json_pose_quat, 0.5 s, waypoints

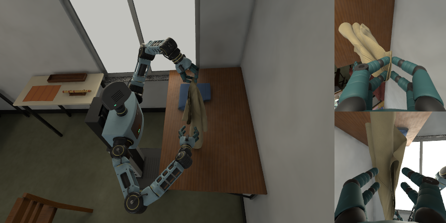R 451 -62 342, 10 94 -32, -99 10 0, 47, tips 19 -32 131, 19 32 131, -19 32 131, -19 -31 131. L 484 109 590, 56 -24 -79, 82 8 56, 0, tips 18 9 129, 19 -7 128, -19 -10 130, -19 5 129. Base. Camera 499 -617 1326, -16 57 -81, 99 9 -13
{"right": {"position": [0.451, -0.062, 0.342], "rotation": [0.434, -0.543, 0.603, 0.392], "gripper": 0.047, "thumb": [0.019, -0.032, 0.131], "index": [0.019, 0.032, 0.131], "middle": [-0.019, 0.032, 0.131], "ring": [-0.019, -0.031, 0.131]}, "left": {"position": [0.484, 0.109, 0.590], "rotation": [0.300, 0.666, 0.672, 0.121], "gripper": 0.000, "thumb": [0.018, 0.009, 0.129], "index": [0.019, -0.007, 0.128], "middle": [-0.019, -0.010, 0.130], "ring": [-0.019, 0.005, 0.129]}, "base": [0.000, 0.000, 0.000]}

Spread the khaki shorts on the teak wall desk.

{"right": {"position": [0.446, -0.030, 0.348], "rotation": [0.422, -0.555, 0.604, 0.388], "gripper": 0.046, "index": [0.019, 0.031, 0.130], "ring": [-0.019, -0.032, 0.131]}, "left": {"position": [0.484, 0.109, 0.591], "rotation": [0.301, 0.666, 0.672, 0.120], "thumb": [0.018, -0.009, 0.119], "index": [0.019, 0.021, 0.110], "middle": [-0.019, 0.022, 0.109], "ring": [-0.019, -0.021, 0.110]}}
